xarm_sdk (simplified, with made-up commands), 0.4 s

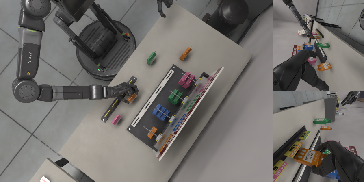R 476 -253 102, 74 -4 -67, 5 100 0, 51, tips 15 14 125, 24 80 125, 6 80 125, -10 43 56, -22 42 51. L 358 242 202, 66 0 -75, 0 100 0, 96, tips 15 12 123, 24 -106 124, 7 -107 125, -10 -40 65, -21 -39 59. Base. Camera 572 -341 1302, -8 11 -99, 80 60 0
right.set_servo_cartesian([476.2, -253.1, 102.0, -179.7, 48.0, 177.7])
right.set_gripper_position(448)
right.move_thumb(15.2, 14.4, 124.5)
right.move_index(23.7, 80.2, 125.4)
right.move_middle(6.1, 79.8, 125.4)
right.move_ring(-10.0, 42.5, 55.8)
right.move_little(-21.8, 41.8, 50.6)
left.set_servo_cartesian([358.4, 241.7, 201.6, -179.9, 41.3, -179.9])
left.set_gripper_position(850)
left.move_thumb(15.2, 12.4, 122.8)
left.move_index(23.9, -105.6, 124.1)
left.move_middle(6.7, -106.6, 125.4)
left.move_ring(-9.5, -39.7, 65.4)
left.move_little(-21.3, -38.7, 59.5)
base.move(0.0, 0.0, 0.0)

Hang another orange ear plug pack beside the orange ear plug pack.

right.set_servo_cartesian([466.4, -263.5, 189.0, -179.6, 48.0, 178.4])
right.set_gripper_position(314)
right.move_thumb(16.1, 30.1, 122.4)
right.move_index(22.7, 72.2, 124.4)
right.move_middle(6.0, 71.8, 124.2)
right.move_ring(-10.5, 42.0, 56.3)
right.move_little(-21.1, 41.1, 51.3)
left.set_servo_cartesian([358.2, 241.6, 201.7, -179.9, 41.3, -179.9])
left.move_thumb(15.5, 11.8, 122.7)
left.move_index(24.0, -105.6, 124.1)
left.move_middle(6.6, -106.5, 124.6)
left.move_ring(-9.5, -39.7, 65.5)
left.move_little(-21.1, -38.8, 59.5)
base.move(0.1, -0.1, 0.0)
